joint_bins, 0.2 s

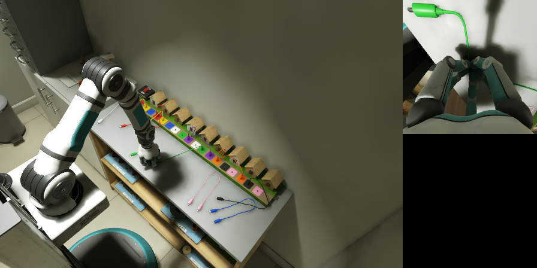R joints -9 48 118 0 13 81, 483 69 14, 1 0 -100, 31 -95 0, 11, tips 0 -12 145, 11 -4 145, 10 10 145, -1 14 144, -11 -3 144. Torso joints 774. Base. Camera 17 -603 1203, 51 39 -77, 66 -75 6

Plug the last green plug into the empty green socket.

128 128 128 128 128 128 35 128 119 129 138 125 129 133 136 130 122 136 130 119 125 130 128 128 128 128
